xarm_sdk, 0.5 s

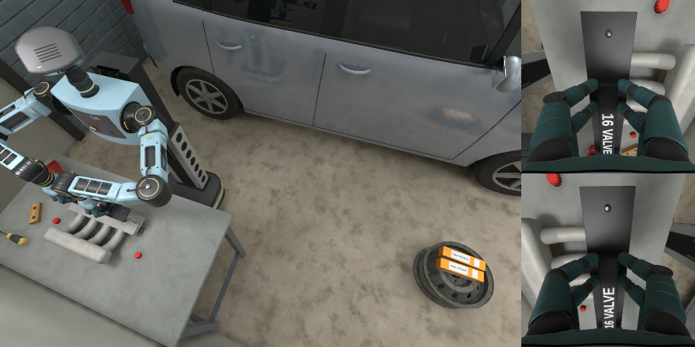R 378 -94 993, -1 0 -100, -100 2 1, 24, tips 18 -19 130, 19 20 131, -19 20 131, -19 -19 131. L 381 82 994, 0 0 -100, 100 -2 0, 24, tips 19 20 130, 19 -20 131, -19 -20 131, -19 20 131. Base. Camera 501 870 1950, -42 -21 -88, -33 94 -6
right.set_servo_cartesian([378.0, -93.6, 993.4, 179.5, 0.1, -91.1])
right.set_gripper_position(179)
right.move_thumb(18.5, -19.3, 130.2)
right.move_index(18.6, 20.4, 130.8)
right.move_middle(-18.6, 20.5, 130.8)
right.move_ring(-18.6, -19.3, 130.7)
left.set_servo_cartesian([380.8, 81.8, 994.2, -179.8, 0.1, 88.9])
left.set_gripper_position(179)
left.move_thumb(18.8, 19.7, 130.0)
left.move_index(18.6, -20.1, 130.6)
left.move_middle(-18.6, -20.1, 130.6)
left.move_ring(-18.6, 19.7, 130.6)
base.move(0.0, 0.0, 0.0)

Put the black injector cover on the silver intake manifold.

right.set_servo_cartesian([379.9, -93.5, 986.9, 179.8, 0.1, -91.1])
right.set_gripper_position(66)
right.move_thumb(18.5, -0.7, 122.2)
right.move_index(18.6, -9.8, 116.2)
right.move_middle(-18.6, -9.6, 116.2)
right.move_ring(-18.6, 10.4, 115.5)
left.set_servo_cartesian([382.6, 81.8, 987.6, -179.9, 0.1, 89.0])
left.set_gripper_position(67)
left.move_thumb(18.8, 0.9, 122.8)
left.move_index(18.6, 9.7, 116.3)
left.move_middle(-18.6, 9.9, 116.3)
left.move_ring(-18.6, -9.2, 116.3)
